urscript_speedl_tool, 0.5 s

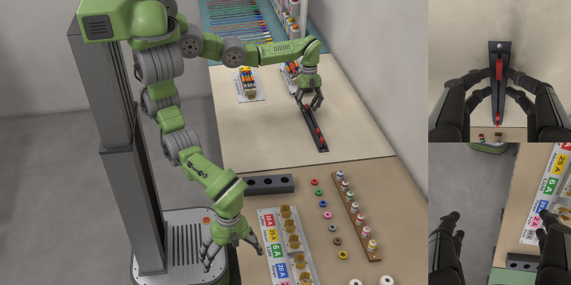R -21 915 613, 0 100 0, 95 0 30, 126, tips 18 -74 147, 18 74 147, -18 74 147, -18 -74 147. L 324 1014 1379, 2 98 -20, 100 0 9, 22, tips 18 18 147, 18 -20 146, -18 -20 146, -18 18 147. Base. Camera 1057, -5 65 76, 100 7 0

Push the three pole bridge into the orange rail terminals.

speedl(in_tool([0.000, 0.000, 0.000, 0.00, 0.00, 0.00]), a=5) # right
rq_move(0) # right
set_thumb([0.000, 0.000, 0.000]) # right
set_index([0.000, 0.000, 0.000]) # right
set_middle([0.000, 0.000, 0.000]) # right
set_ring([0.000, 0.000, 0.000]) # right
speedl(in_tool([0.000, 0.000, 0.001, 0.00, 0.00, 0.00]), a=5) # left
rq_move(244) # left
set_thumb([0.000, -0.016, 0.000]) # left
set_index([0.000, 0.011, 0.000]) # left
set_middle([0.000, 0.011, 0.000]) # left
set_ring([0.000, -0.014, 0.000]) # left
set_base([0.000, 0.000, 0.000])
